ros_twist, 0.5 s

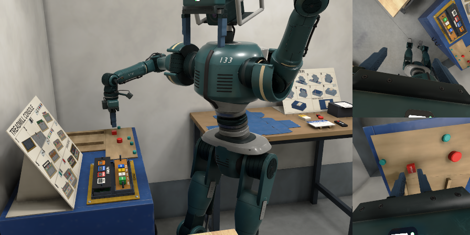R 212 -517 960, 0 0 -100, 47 88 0, 29. L 379 172 1385, 0 0 -100, 0 -100 0, 110. Base. Camera 1129 798 1472, -68 -67 -30, -70 72 -2

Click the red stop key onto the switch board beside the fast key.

right_twist: {linear: {x: 0.001, y: 0.000, z: -0.038}, angular: {x: 0.00, y: 0.00, z: 0.00}}
right_gripper: {position: 0.029}
left_twist: {linear: {x: 0.000, y: 0.000, z: 0.000}, angular: {x: 0.00, y: 0.00, z: 0.00}}
left_gripper: {position: 0.110}
cmd_vel: {linear: {x: 0.000, y: 0.000}, angular: {z: 0.000}}
